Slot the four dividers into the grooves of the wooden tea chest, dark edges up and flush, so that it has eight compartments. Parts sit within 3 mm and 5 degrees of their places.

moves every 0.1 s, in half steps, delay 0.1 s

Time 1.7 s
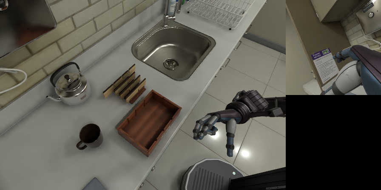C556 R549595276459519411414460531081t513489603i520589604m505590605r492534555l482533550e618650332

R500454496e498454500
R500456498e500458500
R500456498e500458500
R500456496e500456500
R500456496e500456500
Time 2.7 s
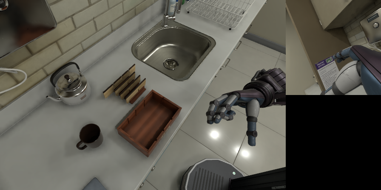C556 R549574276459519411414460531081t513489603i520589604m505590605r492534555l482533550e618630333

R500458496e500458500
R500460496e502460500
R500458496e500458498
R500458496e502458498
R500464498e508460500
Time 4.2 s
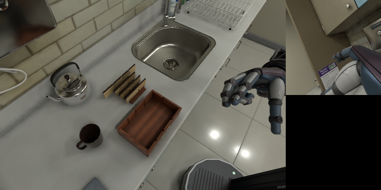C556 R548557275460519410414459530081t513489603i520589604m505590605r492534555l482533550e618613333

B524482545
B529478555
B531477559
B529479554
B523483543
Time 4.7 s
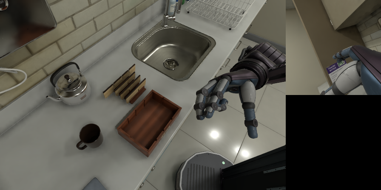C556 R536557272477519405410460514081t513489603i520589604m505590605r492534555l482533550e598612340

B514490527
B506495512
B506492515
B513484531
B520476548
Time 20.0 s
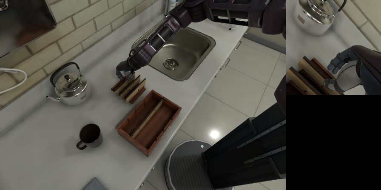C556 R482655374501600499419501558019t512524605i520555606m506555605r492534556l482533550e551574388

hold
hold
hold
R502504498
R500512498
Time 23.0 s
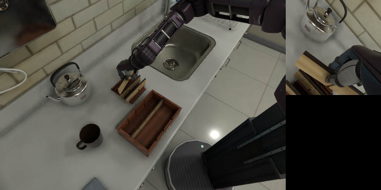C556 R486646362501600500407500537001t512532605i520545606m505546606r492535550l482534544e553569392

R544496386500424498500
R546500382500422500500e490496493
R544502380498420500500e483496487
R544504380498420500500e475500479
R544508382498420502500e469502472
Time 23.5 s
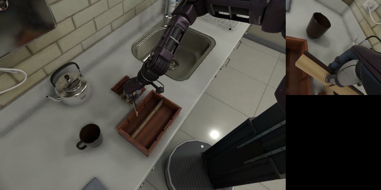C556 R497647332501600501405501468001t512532605i520545606m505546606r491535549l482534544e550569389

R542510390498426504500e466502466
R537510402498434504500
R530508421498448502500
R523506443498462500500
R514504469498480500500
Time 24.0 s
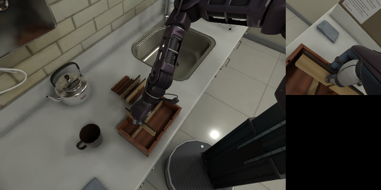C556 R505649310498600499434498425001t512532605i520545606m505546606r491535549l482534544e542569380

R505502488
R502502498
hold
hold
R502502498502504500500
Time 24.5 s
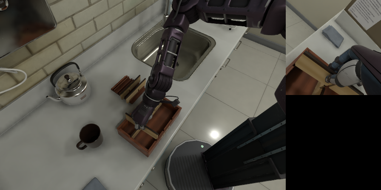C556 R505649309498600498437498423001t512532605i520545606m505546606r491535549l482534544e541569379

R504506498502508502500
R504510498502508502500
R502512500
R502512498
R502512498
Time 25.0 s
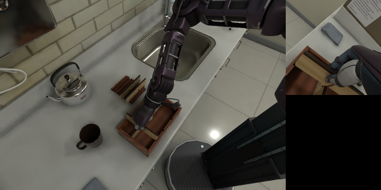C556 R506652309498600500433498426001t512532605i520545606m505546606r491535549l482534544e542573379

R502508498
hold
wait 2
R500500496
R500502496
R500504496
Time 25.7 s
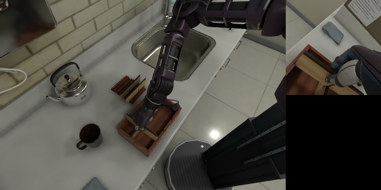C556 R505653309497600500433498426001t512532605i520545606m505546606r491535549l482534544e542574379

R502508498
R502510498
R502510498
R500510498
R500512498
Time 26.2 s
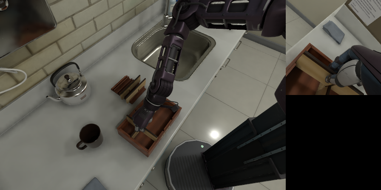C556 R506656309498600500433498426001t512532605i520545606m505546606r491535549l482534544e542575378

R502512498
R502510498
R502510498
R502510498
R502512498
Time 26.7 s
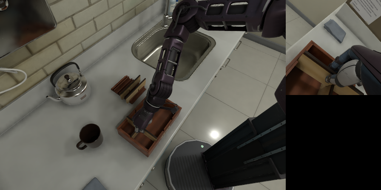C556 R506659309498600500433498426001t512532605i520545606m505546606r491535549l482534544e543578377

R500512498
R500510498
R502510498
R502512498
R502512498
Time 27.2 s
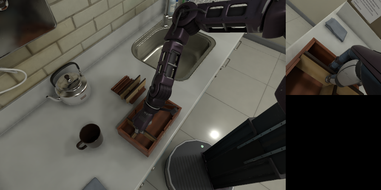C556 R506662309497600500433498426001t512532605i520545606m505546606r491535549l482534544e543580376

R500510498
R500510498
R502510498
R502512498
R502512498t503511496m500495497
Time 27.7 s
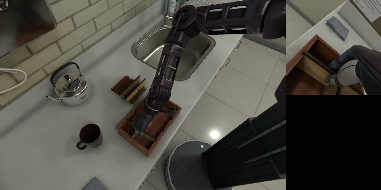C556 R506665309498600500433498426001t512532605i520544606m505546606r491535549l482534544e543582375

R500510498
R502506498
hold
hold
Rt502509498i499496499m500496499
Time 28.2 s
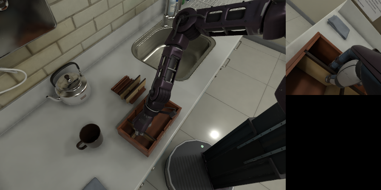C556 R505667309497600500433498426001t512532605i520545606m505546606r491535549l482534544e544583375

R502500498500498500500t501503499i500498499m500499499
Rt500499500i500501500m500501500
Rt500497500i500503500m500503500
Rt500495500i500505500m500505500
Rt501491499i499511499m500509499r500499502l500500501
Rt501494499i499509499m500507499r500499504l500500503
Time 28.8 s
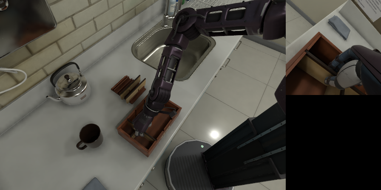C556 R506667309498600500434498425013t512526605i520550606m505552605r491535549l482534545e543583375

Ri500505500m500504500l500499502
Ri500501500r500499504
R500490498t500501500l500500501
R502480498r500500502
R502466498l500500501
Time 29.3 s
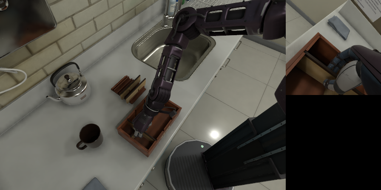C556 R506665309498600500434498425020t513523604i520555605m505556605r491534555l482533547e543581375

R500454500500502500500l500500501e491466514
R497448516502514500500l500500501
R494452536502530498500l501500501
R491466564500550498500l501500501
R486482585500568498500
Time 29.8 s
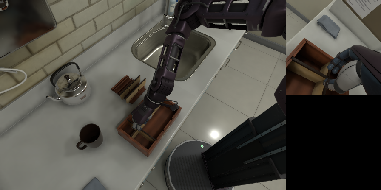C556 R504654316498600501420499440019t513524604i520555605m505556605r491534555l482533549e546576383

R483492601500582498500l500500501e542502540
R480494611500590498500
R478498615500592498500
R478504617500594498500
R480508611500590500500
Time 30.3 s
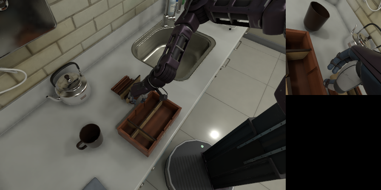C556 R500653342501600500400501506019t513524604i520555605m505556605r491534555l482533550e555576390

R483510601502582502500e506502502
R486508579502564502500
R489506556502546502500
R494504530502526500500
hold
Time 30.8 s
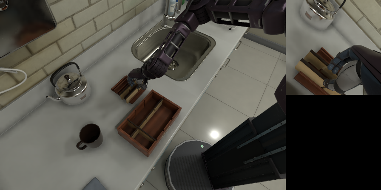C556 R496655364500600500421500561019t513524604i520555605m505556605r491534555l482533550e557577391

hold
R502500498500500500500
hold
R502502498
R500508498
R500516496
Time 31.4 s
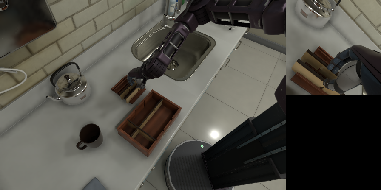C556 R496656364500600500421500562019t513524604i520555605m505556605r491534555l482533550e556577391

R502522496
R502526498
R502534498
R502538498
R502534496
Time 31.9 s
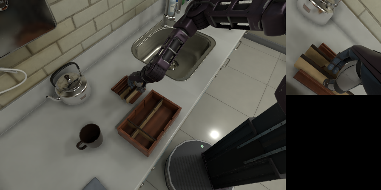C556 R496664364500600500421500562019t513524604i520555605m505556605r491534555l482533550e556582388

R500520498t500504500i500495500m500495500
R502510498
Rt500504500i500495500m500495500
Rt500504500i500495500m500494500
R500498498t500504500i500495500m500495500
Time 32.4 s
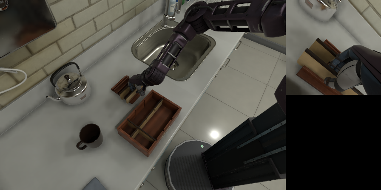C556 R496667364500600500421500562009t513528604i520549605m505549606r491534555l482533550e556583387

Rt500504500i500495500m500494500
Rt500504500i500495500m500494500
Rt500502499i500499499m500498499
Rt501507497i499498498m499498497r500500499l501500499
Rt501508497r500500497l501500498
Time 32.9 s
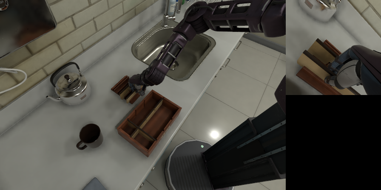C556 R496667364500600500421500562003t513530604i520545605m505545605r491534555l482533549e556583387

R502494498i499497499m500496498
R502488498l500500498
R500476498i499496499r500500498l500500498
R500460498r500500498e497474514
R502446498
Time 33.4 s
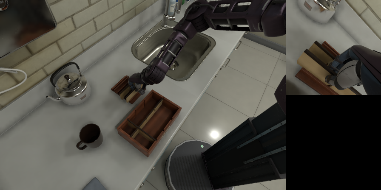C556 R496664364500600500421500562002t513531604i520545605m506545605r492534552l482533546e556582387

R502438500r500501498l500501498
R504438492500492500500
R509440476500478500500
R518452457500460498500
R525472437500440498500
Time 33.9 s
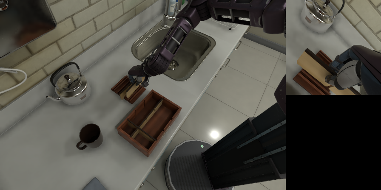C556 R498648359500600500413500549002t513531604i520545605m506545605r492535550l482534544e558573394

R534488422500422498500
R539498408500410498500
R541502404500406500500e498490502
R541504402498404502500e488490495
R541508406498406502500
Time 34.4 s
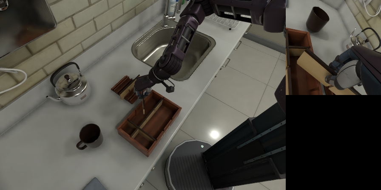C556 R507647337500600501403500474002t513531604i520545605m506545605r492535550l482534544e559571395

R539510412498410502500
R532510424498424502500
R523510441496442502500
R516508461498462502500
R509504482498482500500
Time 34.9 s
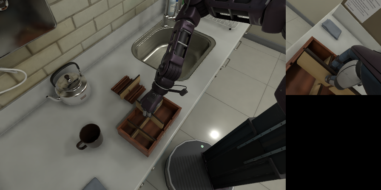C556 R514649320498600499435498424002t513531604i520545605m506545605r492535550l482534544e552570390

R504502494
hold
hold
R500500498
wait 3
R500504498500494500500
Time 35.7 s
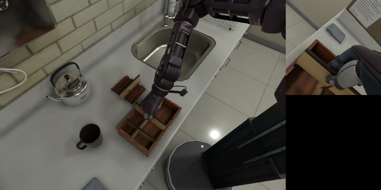C556 R514650319499600498437498422002t513531604i520545605m506545605r492535550l482534544e551570390

R500508500500490500500
R498510498500492500500
R500512498
R502514498
R502514498
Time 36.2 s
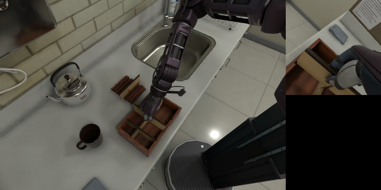C556 R513652319499600498441498419002t513531604i520545605m506545605r492535550l482534544e550570389

hold
hold
R502500498
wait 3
R502500498
R502504498
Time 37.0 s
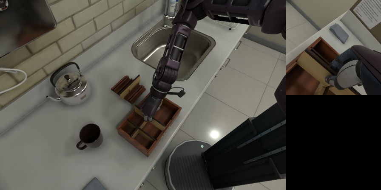C556 R514654320499600498441498419002t513531604i520545605m506545605r492535550l482534544e550571388

R500508498
R500510496
R502510498
R502512498
R502512498
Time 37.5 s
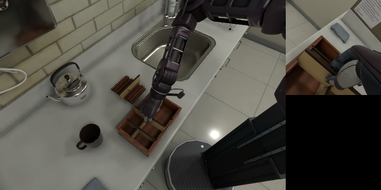C556 R514656319499600498441498419002t513531604i520545605m506545605r492535550l482534544e550573387

R502512498
R500510498
R500510498
R502510498
R502512498
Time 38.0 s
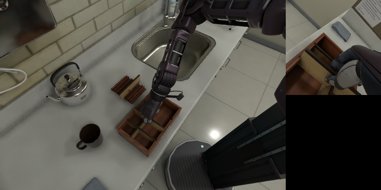C556 R514660319499600498441498419002t513531604i520545605m506545605r492535550l482534544e550575387

R500512498
R500510498t499507498i500497499r500501499
R502510498
R502512498
R502512498
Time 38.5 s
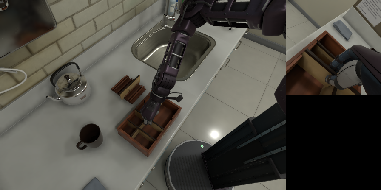C556 R514663319499600498441498419002t513531604i520545605m506545605r492535549l482534544e550577386

R500510498
R502510498
R502512498
R500512498
R500510498
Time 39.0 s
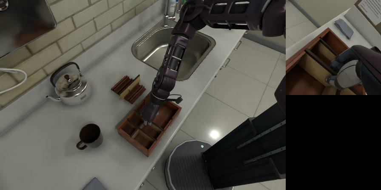C556 R513666319499600498441498419002t513531604i520545605m506545605r492535549l482534544e550580384

R502510498
hold
Rt501507498
hold
hold
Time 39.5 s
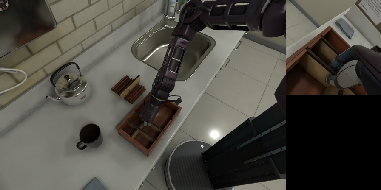C556 R514667319499600498441498419002t513531604i520546605m506545605r492535549l482534544e551581384

Rt501505499i499498500m499497499
Rt500501500i500499500m500499500
Rt500499500i500501500m500501500
Rt500497500i500503500m500504500
Rt500495500i500507500m500507500
Rt500492500i500509500m500509500r500500502l500500501
Rt500495500
Rt500498500i500503500r500498503l501498503
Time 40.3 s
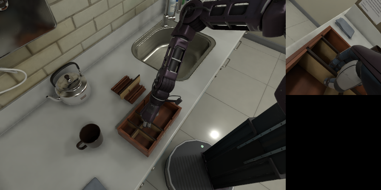C556 R514667319499600498441498419019t513523605i520554606m506554605r492535550l482534545e551581384

Rr500498503l501498503
Rr500499503
R500498498
R500488498r500500502l500500501
R502478498l500500501
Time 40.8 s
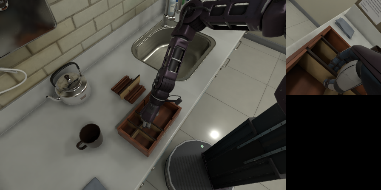C556 R513666319499600498441498419019t513523605i520555606m506556605r492534554l482532548e550580384

R502464498l500500501
R500452502500504498500r500500501l500500501
R493448520500518498500e509464524
R484454539502536498500
R473468565504558498500
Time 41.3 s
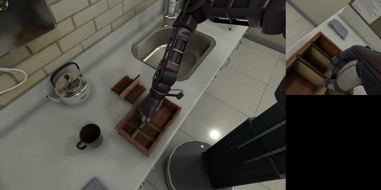C556 R512655324500600499431499428019t513524605i520555606m506556605r492534555l482532549e553573390

R465484586504574496500
R459492602502588496500
R452496612502596498500
R452500614502600500500e514502509
R452504614502600502500e502504500
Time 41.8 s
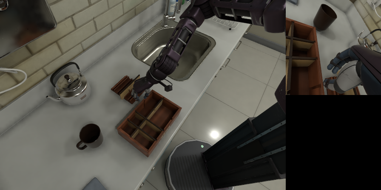C556 R501653350502600500400502497019t513524605i520555606m506556605r492534555l482532550e561574395

R456508606502594502500e494508494
R461510594502584502500
R470508571502564502500
R479506549502546502500
R491502524502524502500
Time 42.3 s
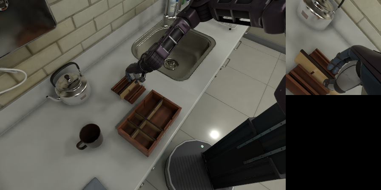C556 R493655371501600499417501556019t513524605i520555606m506556605r492534555l482532550e560576394

R498500506
hold
hold
R500506498
R498512500
R498520500
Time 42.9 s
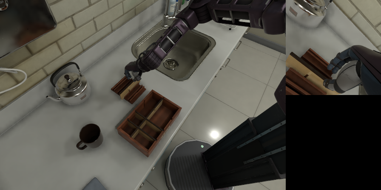C556 R492656373500600500421500562019t513524605i520555606m506556605r492534555l482532550e558577392

R500524500
R500532498
R500538498
R502536498
R502526498t500505500i500494500m500494500
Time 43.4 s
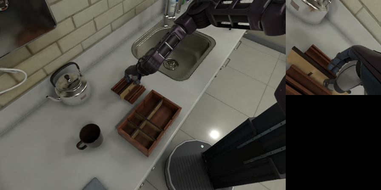C556 R491664374500600500421500562019t513524605i520555606m506556605r492534555l482532550e557582389

R502514498
Rt500505500i500494500m500494500
Rt500505500i500494500m500494500
Rt500505500i500494500m500494500
Rt500505500i500494500m500494500
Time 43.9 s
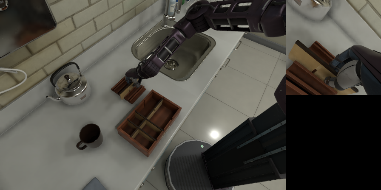C556 R491667374500600500421500562005t513530605i520547606m506547606r492534555l482532550e557583388

R500496498t500502499i499497499m499498499
R500490498t501507497i498496498m499497498r500500499l500501499
R500482498t501509496r500500497l501500498
R502466498t501510497m500497498l501500498
R502452498t501508498i499496499l501500498
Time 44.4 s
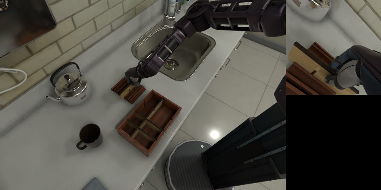C556 R491664374500600500421500562002t513531604i520545606m505545606r492534554l482533548e558581390

R502440498m500496498r500500498l500500498e503464520
R502436496500498498500
R504438494498484498500
R509448488498464496500i499495498r500501498l500501499
R515468481496442492500
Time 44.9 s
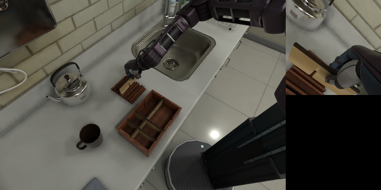C556 R492650373501600499417501556002t513531605i520545606m506545605r492533551l482533546e561572396

R519486475497424490500
R524496471497408488500
R524496467499400486500
R524496467501402488500t500508498r500501499l500501499e494472504
R522496469500408492500e484478497
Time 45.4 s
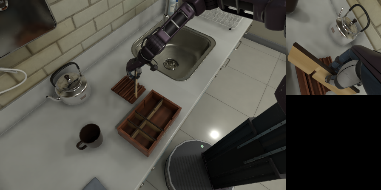C556 R497647366512599502402512484001t513531605i520545606m506545605r492534550l482534545e564565399

R522498469502410492500e482486493
R524498467504408494500
R526498467504402494500
R526498465504398496500
R528500463502394498500
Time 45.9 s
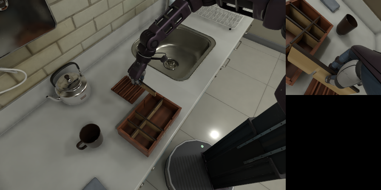C556 R503646359510598516447519417001t512531605i520545606m506545605r492535549l482535544e559564397

R530500466502394500500
R530500466500394500500e467512474
R530500466498394498500e464510470
R528502467496394498500e460508466
R528502469494394496500e462506464
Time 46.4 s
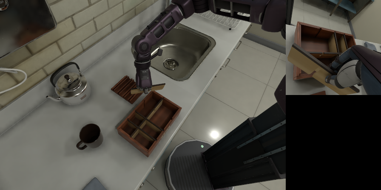C556 R510646351493598517536518408001t512531605i520545606m506545605r492535549l482535544e551567390

R528502469494394494500e456506458
R528504467494394492500e449490449
R528504467495394490500e439474439
R526504469497394488500e432462424
R524504469501394484500e436466415
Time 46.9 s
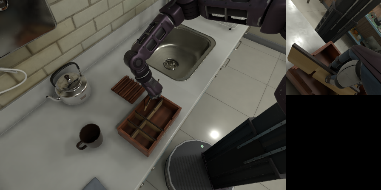C556 R516648342491600501596509475001t512531605i520544606m506545605r492535549l482535544e537564376

R524504469503394482500e445476411
R524504467505400484500e451480405
R524504469509406486500e461484410
R521502473509418488500e472490422
R517502479509438490500e483496441
